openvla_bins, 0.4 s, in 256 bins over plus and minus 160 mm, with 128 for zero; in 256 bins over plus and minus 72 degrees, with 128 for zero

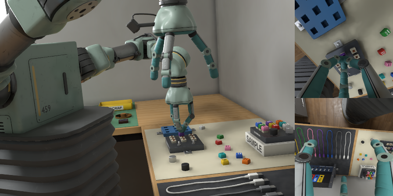R 67 -48 730, 8 98 18, 36 -20 91, 142, tips 0 -82 147, 71 41 147, -71 41 147. L 118 105 1161, 9 98 18, 99 -10 8, 0, tips 0 6 146, 4 -3 146, -5 -2 146. Base. Camera 374, -9 -98 -18

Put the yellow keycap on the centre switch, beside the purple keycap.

127 128 128 128 128 128 255 128 128 128 128 128 128 128 128 128 129 127 124 128 128 128 116 128 129 129 129 128 129 128 128 129 128 128 128
